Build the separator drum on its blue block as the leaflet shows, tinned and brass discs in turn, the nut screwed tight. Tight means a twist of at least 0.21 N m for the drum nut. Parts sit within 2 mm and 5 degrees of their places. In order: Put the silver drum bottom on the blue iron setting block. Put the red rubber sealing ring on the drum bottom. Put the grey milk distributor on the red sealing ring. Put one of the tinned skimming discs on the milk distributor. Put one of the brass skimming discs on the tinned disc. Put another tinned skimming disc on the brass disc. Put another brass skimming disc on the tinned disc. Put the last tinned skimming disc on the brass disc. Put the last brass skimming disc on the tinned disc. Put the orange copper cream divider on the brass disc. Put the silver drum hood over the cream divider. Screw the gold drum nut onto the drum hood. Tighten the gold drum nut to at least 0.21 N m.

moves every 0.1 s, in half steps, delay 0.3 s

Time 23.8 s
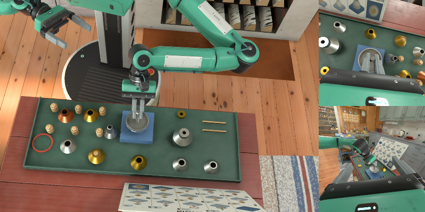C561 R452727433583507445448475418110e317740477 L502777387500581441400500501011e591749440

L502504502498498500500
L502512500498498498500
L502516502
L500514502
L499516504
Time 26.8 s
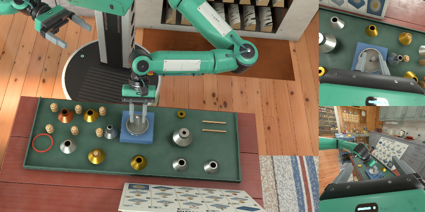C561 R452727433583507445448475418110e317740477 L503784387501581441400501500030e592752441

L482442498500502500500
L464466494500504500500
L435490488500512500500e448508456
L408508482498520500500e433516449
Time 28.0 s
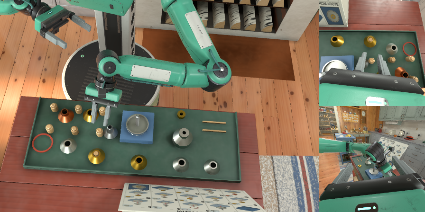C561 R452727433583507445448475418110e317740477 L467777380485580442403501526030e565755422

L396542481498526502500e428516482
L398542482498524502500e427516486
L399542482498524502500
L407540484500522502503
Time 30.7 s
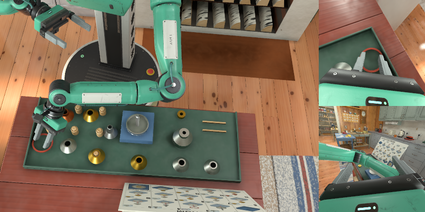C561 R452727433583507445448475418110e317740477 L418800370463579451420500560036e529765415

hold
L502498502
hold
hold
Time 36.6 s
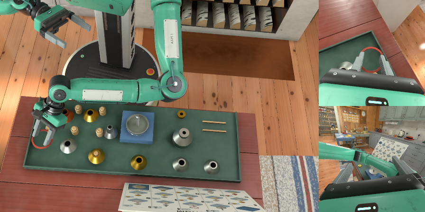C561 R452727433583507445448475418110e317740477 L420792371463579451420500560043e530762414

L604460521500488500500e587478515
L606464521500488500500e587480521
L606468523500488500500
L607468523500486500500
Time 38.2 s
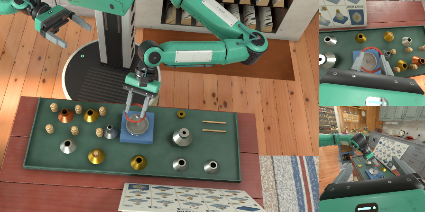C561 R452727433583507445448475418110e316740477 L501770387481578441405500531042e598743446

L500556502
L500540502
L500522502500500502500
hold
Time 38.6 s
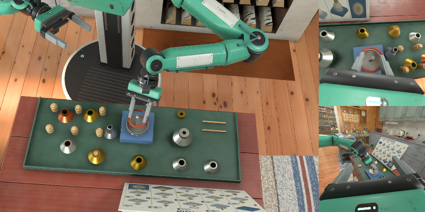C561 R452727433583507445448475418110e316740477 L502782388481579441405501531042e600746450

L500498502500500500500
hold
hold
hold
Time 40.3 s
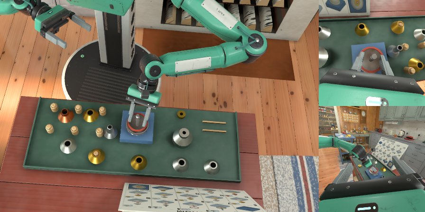C561 R452727433583507445448475418110e316740477 L502789387482579442405501531042e600748450

L500512502
L502508502
hold
L500500502
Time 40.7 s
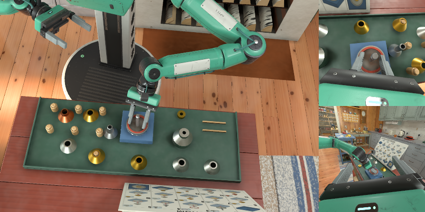C561 R452727433583507445448475418110e316740477 L502793387482579442405501531042e600750451

L500498502500500500490
hold
hold
hold
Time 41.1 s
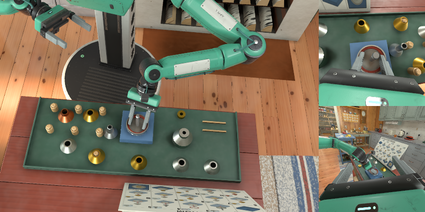C561 R452727433583507445448475418110e316740477 L502793387482579442405501531042e600750451

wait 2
L500486502
L500468502
L500442502e498478489
L497424503e497472485
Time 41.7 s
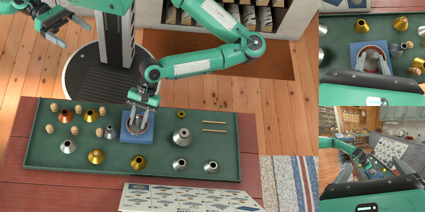C561 R452727433583507445448475418110e316740477 L502793387482579442405501531032e600750451

L491418502500500498500e493478478
L482428498e482488469
L468454495502500498500e468498458
L457480493
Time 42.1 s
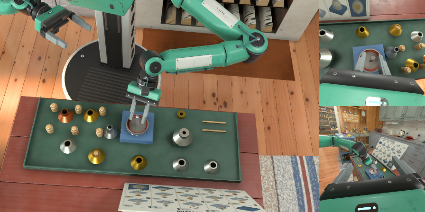C561 R452727433583507445448475418110e316740477 L502783387482579442405501531032e600746449

L439512489504500501500
L427536488504502501500
L427552488504502501500
L435554490
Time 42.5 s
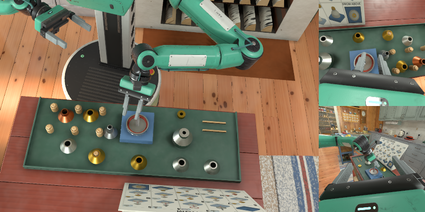C561 R452727433583507445448475418110e317740477 L495773386482580443405501531032e594745442

L454542494502500500500
L472528498
L488512499
hold
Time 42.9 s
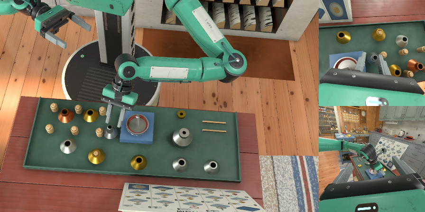C561 R452727433583507445448475418110e317740477 L480784383482582445405500532032e581754432

L500498502
hold
L500500502
L500508502
L500518502
L500526502
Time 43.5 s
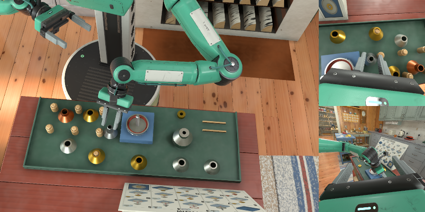C561 R452727433583507445448475418110e317740477 L478787383481582446405500532032e578757431

L500528502
L500522502
L500512502
L500504502
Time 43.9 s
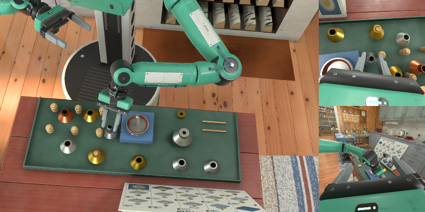C561 R452727433583507445448475418110e316740477 L478791383481582446405500532032e578758431

hold
hold
L500498502500500500467
hold
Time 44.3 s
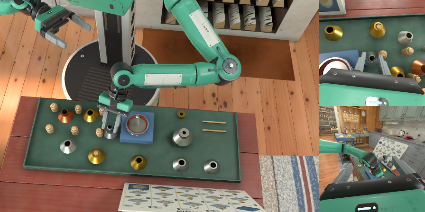C561 R452727433583507445448475418110e316740477 L478794383481582446405500532032e578760432

hold
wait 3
L500484502
L502468502
L503440503e501470488
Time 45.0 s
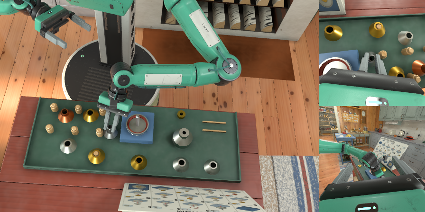C561 R452727433583507445448475418110e317740477 L478794383481582446405500532018e578760432

L509418504e501462486
L519404506e508454490
L533406509
L551416511
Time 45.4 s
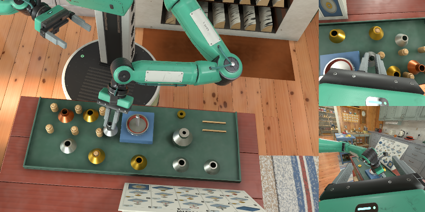C561 R452727433583507445448475418110e317740477 L478785383481582446405500532018e578757431

L564434516500498500500
L578456519
L582476520
L564492514
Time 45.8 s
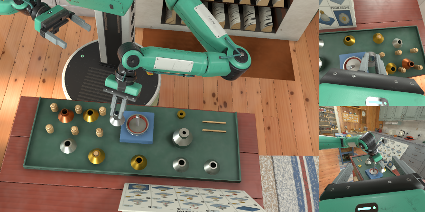C561 R452727433583507445448475418110e317740477 L486767384481582446405500532018e583747431

L541502509
L517502506
L505498503
hold
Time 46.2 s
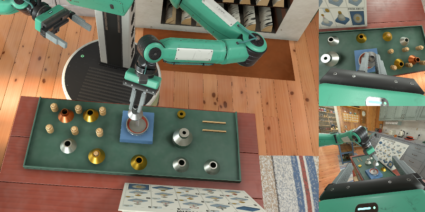C561 R453727433583507445448474418110e316740477 L501763388482582446405500532018e596742443

L500498502
L500500502
L498506502
L498514502
L498520502
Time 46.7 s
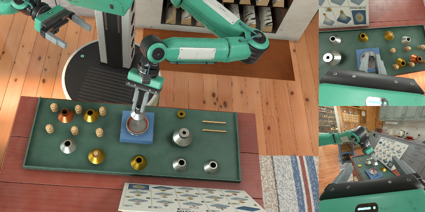C561 R452727433583507445448475418110e316740477 L502763388482582446405500532018e598741445

L500522502
L500518502
L499512504
L499506504
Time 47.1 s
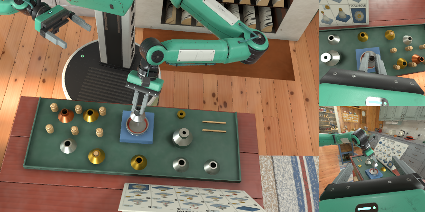C561 R452727433583507445448475418110e317740477 L502767388482582446405500532018e598742446

hold
hold
hold
L497504503
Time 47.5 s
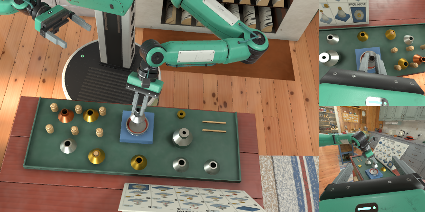C561 R452727433583507445448475418110e317740477 L502769388482581445405500531018e599743446

hold
L497504505
hold
L500496502
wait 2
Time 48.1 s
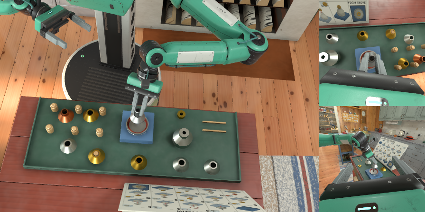C561 R452727433583507445448475418110e316740477 L502770388482582446405500531018e598743446

hold
L500512502
L500530502
L500546502
L500552502e501510506
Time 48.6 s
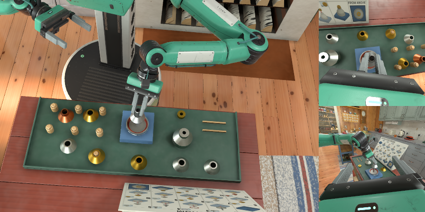C561 R452727433583507445448475418110e316740477 L502770388482582446405500532018e598743446

L500548502
L500538502
L499526504
L499516504
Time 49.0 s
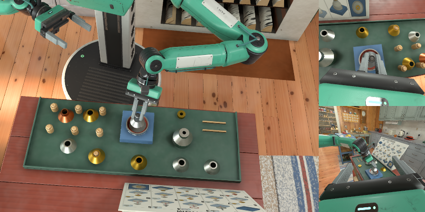C561 R452727433583507445448475418110e316740477 L502780388482582446405500532018e599746448

hold
L500500502500500500512
hold
hold
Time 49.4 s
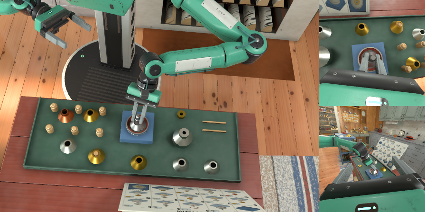C561 R452727433583507445448475418110e316740477 L502785388482582446405500532018e599747449

hold
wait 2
L500482502
L500462502
L504440499500496498500
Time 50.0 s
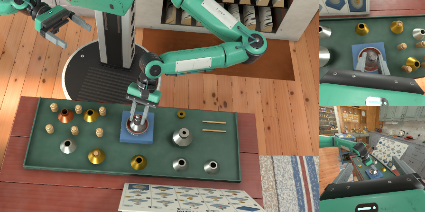C561 R452727433583507445448475418110e316740477 L502785388482582446405500532030e599747449

L512430492499490496500
L529440478498482491500
L547460461497474485500
L562486450496470483500
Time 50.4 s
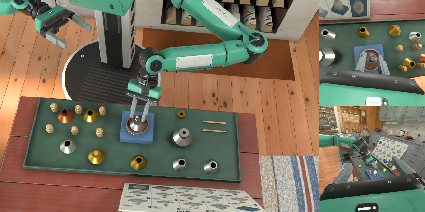C561 R452727433583507445448475418110e316740477 L503777387484582445405501530030e599745448

L569504446496466483497
L571518446496466483500
L571524448494466482494e490504490
L569530447494466480500e485506484
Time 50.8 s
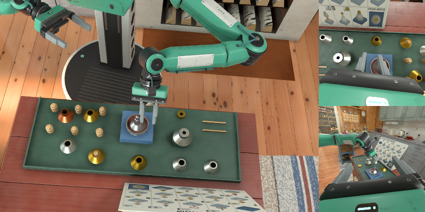C561 R452727433583507445448475418110e316740477 L511770380499582443401509514030e597743445

L566534449494464480494
L564540452496464483500
L563544456496466483495
L560548458494466482500
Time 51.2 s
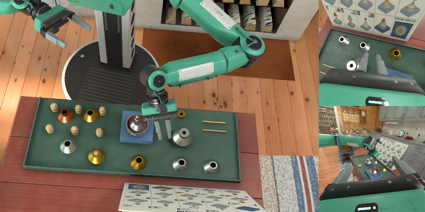C561 R452727433583507445448475418110e317740477 L528776367527578444404523487015e595744443

L555552463496468483500
L539546474497478487500
L521536486497488493500
L507520495
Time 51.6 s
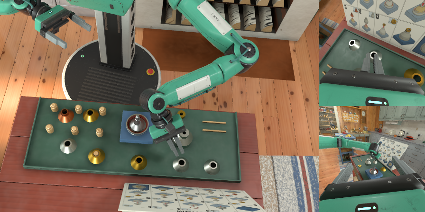C561 R452727433583507445448475418110e317740477 L541786358550572451414534462010e591748439

hold
hold
hold
L499506506
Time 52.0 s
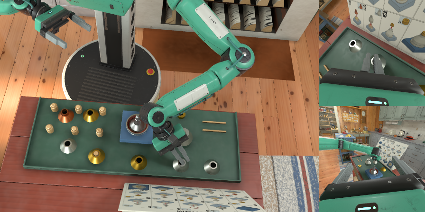C561 R452727433583507445448475418110e317740477 L546793355556569455419537455010e588751437

L500512508
L504518509
L507518508
L505514505
L503508503
